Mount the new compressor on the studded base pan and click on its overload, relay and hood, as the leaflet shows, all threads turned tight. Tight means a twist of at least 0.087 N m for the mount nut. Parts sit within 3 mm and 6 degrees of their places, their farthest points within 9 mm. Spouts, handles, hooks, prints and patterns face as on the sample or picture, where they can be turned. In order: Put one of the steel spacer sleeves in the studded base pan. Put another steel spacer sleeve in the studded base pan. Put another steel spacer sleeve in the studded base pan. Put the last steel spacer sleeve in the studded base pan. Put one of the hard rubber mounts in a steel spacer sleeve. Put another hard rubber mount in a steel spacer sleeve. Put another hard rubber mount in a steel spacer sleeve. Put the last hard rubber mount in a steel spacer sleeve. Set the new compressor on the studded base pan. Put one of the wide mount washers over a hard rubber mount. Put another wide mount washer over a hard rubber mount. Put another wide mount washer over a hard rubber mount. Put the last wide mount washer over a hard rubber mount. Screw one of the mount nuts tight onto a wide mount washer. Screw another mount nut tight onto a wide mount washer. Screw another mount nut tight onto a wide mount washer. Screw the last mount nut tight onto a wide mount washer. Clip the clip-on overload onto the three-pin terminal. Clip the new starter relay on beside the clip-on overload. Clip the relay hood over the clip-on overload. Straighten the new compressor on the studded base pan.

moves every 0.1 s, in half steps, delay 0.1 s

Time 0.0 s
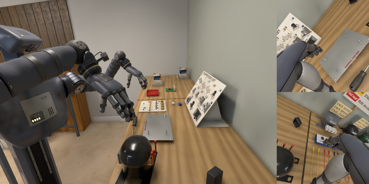C519 R474555362500600500588500453096t515488623i521606624m504606625r487607622l472604602e408523308 L487571484500600500412500547096t515512623i521394624m504394625r487393622l472396602e421576533

hold
Lm500502500
Li498500500m500519499r500511501l500502501
Li496500500m500544485r500542494l502524507
Li495500500m502556462r502564467l506554496
Li496500500m502543456r503553447l507562468
Lm502520467r502525452l504540454
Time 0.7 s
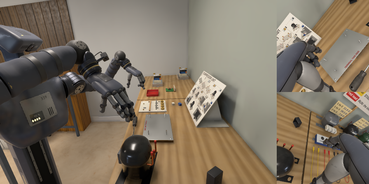C519 R474555362500600500588500453096t515488623i521606624m504606625r487607622l472604602e408523308 L487571484500600500412500547074t515512623i516395624m505452592r489456593l477448599e421576533

Ll502514464
Lm500502493r500500493
Lm500500495r500500498l501500497
Rm500498500 Ll501500498
Ri498500500m500481499r500489501l500498501 Lr500500499l501500498
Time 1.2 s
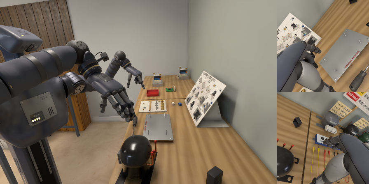C519 R474555362500600500588500453096t515488623i521606624m504606625r487607622l472604602e408523308 L487571484500600500412500547072t515512623i515395624m506457574r490460567l479462563e421576533

Ri496500500m500456485r500458494l502476507
Ri495500500m502444462r502436467l506446496 Ll500500498
Ri496500500m502457456r503447447l507438468
Rm502480467r502475452l504460454
Ll500499499
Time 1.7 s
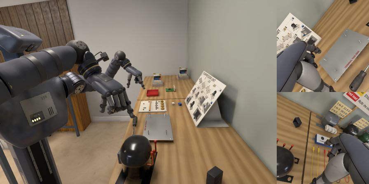C519 R474555362500600500588500453072t515488623i516605624m506544582r490539574l478538578e408523308 L487571484500600500412500547072t515512623i515395624m506457574r490460566l479462561e421576533

Rm500498493l501500485
Rm500500495r500500498l501500497
Rr500500499l501500498 Lm500500501
Li503500500m500499514
Rl500500498 Li506499500m499487534
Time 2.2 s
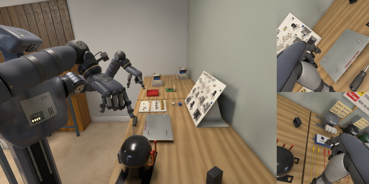C519 R474555362500600500588500453072t515488623i515605624m506543574r490540567l479539562e408523308 L487571484500600500412500547072t515512623i516395624m506457577r490460566l478461560e421576533

Rl500500498 Li507499500m499457547
Li506499500m500446536
Lm501452518
Lm501472503
Lm501487500
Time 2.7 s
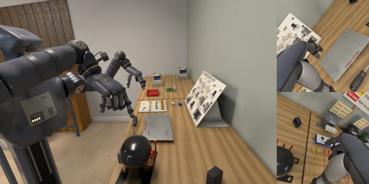C519 R474555362500600500588500453072t515488623i515605624m506543574r490540566l478539560e408523308 L487571484500600500412500547096t515512623i524394624m506399626r490460566l478461560e421576533

hold
R500496500 L500496500
R500484500e500486500 L500484500e500486500
R500470500e500470500 L500470500e498470499
R498456499e500456500 L498456499e500456500
